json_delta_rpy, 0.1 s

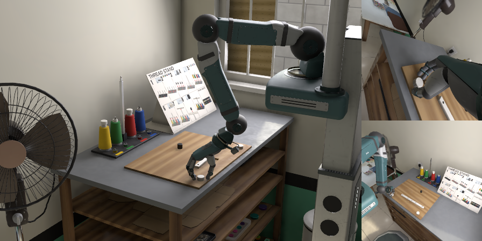R 372 156 25, 7 -2 -100, 88 47 5, 35, tips 15 22 124, 24 72 125, 6 71 125. Base. Camera -328 1674 846, 43 -84 -34, -89 -46 0

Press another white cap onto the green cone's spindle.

{"arm": {"grip": 0.33, "thumb": {"thumb_x": 0.7, "thumb_y": 3.4, "thumb_z": -0.1}, "index": {"index_x": 0.0, "index_y": -2.4, "index_z": 0.0}, "middle": {"middle_x": 0.0, "middle_y": -2.5, "middle_z": 0.0}}}
